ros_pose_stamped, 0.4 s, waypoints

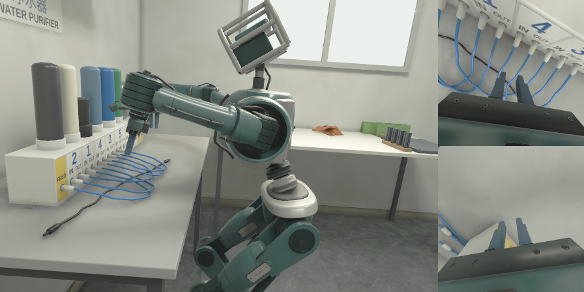R 494 -545 86, -1 -2 -100, -93 38 1, 23. L 461 11 96, 26 3 -96, 18 -98 2, 23. Base. Camera 164 981 363, -2 -97 -23, -100 0 7
right_pose: {position: {x: 0.4941, y: -0.5448, z: 0.0859}, orientation: {x: 0.558, y: -0.830, z: 0.003, w: 0.010}}
right_gripper: {position: 0.0232}
left_pose: {position: {x: 0.4606, y: 0.0106, z: 0.0957}, orientation: {x: -0.987, y: -0.093, z: -0.133, w: 0.000}}
left_gripper: {position: 0.0232}
base: {forward: 0.0000, left: 0.0000, turn_left: 0.000}

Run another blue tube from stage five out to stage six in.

right_pose: {position: {x: 0.4987, y: -0.5590, z: 0.0828}, orientation: {x: 0.524, y: -0.851, z: 0.002, w: 0.009}}
left_pose: {position: {x: 0.4587, y: 0.0111, z: 0.0958}, orientation: {x: -0.986, y: -0.098, z: -0.132, w: -0.001}}
